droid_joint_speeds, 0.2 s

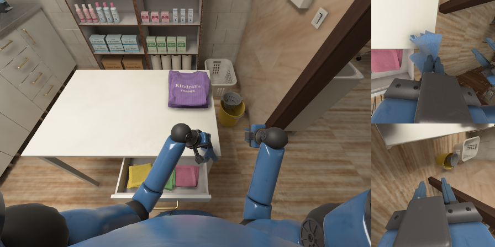R joints 17 -3 130 9 -93 -103, 486 -300 956, 56 0 -83, 83 0 56, 40. L joints -33 7 113 20 -91 38, 440 -105 935, 21 -54 -82, -6 -84 54, 9. Torso joints 682. Base. Head 0 55. Camera 102 0 1598, 57 0 -82, 0 -100 0

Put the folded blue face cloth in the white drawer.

[0.00, 0.00, 0.01, 0.00, 0.00, 0.00, 0.57, -0.12, -0.13, 0.00, 0.36, 0.23, 0.15, 0.95, 0.000, 0.000, 0.000, 0.00, 0.00, 0.00]
